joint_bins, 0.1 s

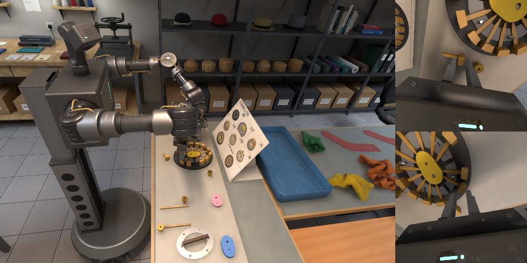R joints 100 17 -114 109 -67 2 11, 472 -131 85, 0 0 -100, -18 -98 0, 24. L joints 99 -3 -126 71 -57 20 -96, 588 48 65, 0 0 -100, -99 -12 0, 24. Torso joints 746. Base. Camera 328 -964 904, 20 77 -61, 98 -20 7

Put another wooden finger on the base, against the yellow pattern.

128 122 129 138 128 124 115 55 128 128 128 128 128 128 128 55 128 128 128 128
